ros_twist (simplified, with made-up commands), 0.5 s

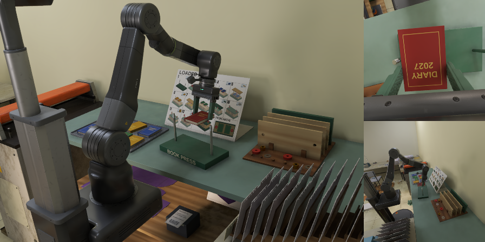R 526 -70 193, -25 4 -97, 17 99 0, 73. Base. Camera -643 -861 760, 73 56 -39, 59 -81 -7

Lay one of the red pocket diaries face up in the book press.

twist: {linear: {x: 0.003, y: 0.002, z: -0.171}, angular: {x: 0.00, y: 0.00, z: 0.00}}
gripper: {position: 0.063}
cmd_vel: {linear: {x: 0.000, y: 0.000}, angular: {z: 0.000}}
